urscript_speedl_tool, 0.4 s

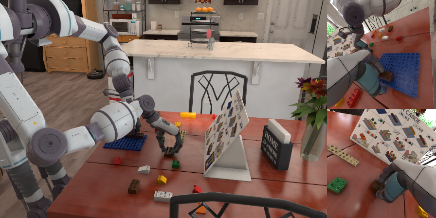R 31 650 1143, 0 100 0, 99 0 -16, 25, tips 22 35 153, 34 80 154, 9 80 154. L -167 630 1323, 3 100 0, -57 1 82, 43, tips 21 -24 153, 33 -87 153, 9 -88 153. Base. Camera 1452, 0 36 93, 100 -1 0

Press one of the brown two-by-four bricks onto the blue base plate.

speedl(in_tool([0.000, 0.000, 0.000, 0.00, 0.00, 0.00]), a=5) # right
rq_move(233) # right
set_thumb([0.000, 0.000, 0.000]) # right
set_index([0.000, 0.000, 0.000]) # right
set_middle([0.000, 0.000, 0.000]) # right
speedl(in_tool([-0.014, -0.003, -0.075, 0.08, 0.07, -0.01]), a=5) # left
rq_move(148) # left
set_thumb([0.000, 0.000, 0.000]) # left
set_index([0.000, -0.009, 0.004]) # left
set_middle([-0.001, -0.006, 0.002]) # left
set_base([0.000, 0.000, 0.000])
